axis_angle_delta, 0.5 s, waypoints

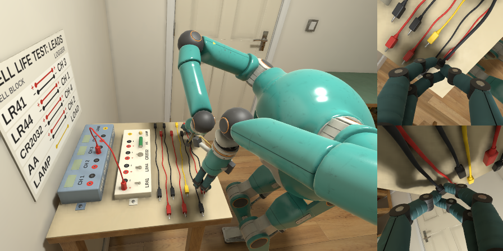R 376 -157 27, -5 -75 -66, 88 -34 33, 0, tips 0 -6 143, 12 13 147, -12 -3 142. L 400 167 66, 12 -17 -98, -79 -61 1, 0, tips 0 9 144, 12 -12 147, -12 1 143. Base. Camera 553 550 526, -18 -82 -55, -98 16 8

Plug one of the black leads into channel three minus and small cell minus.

right position: 5.0 1.3 4.1; rotation: 0.86 -0.39 -0.34 21.2; thumb: 0.0 0.7 -0.3; index: 0.0 -1.7 -0.7; middle: 0.0 -0.1 -0.1
left position: 2.8 -1.8 2.0; rotation: -0.33 -0.26 0.91 18.8; thumb: 0.0 -1.0 -0.5; index: 0.0 1.6 -0.7; middle: 0.0 0.3 -0.2
base: 0.0 0.0 0.0
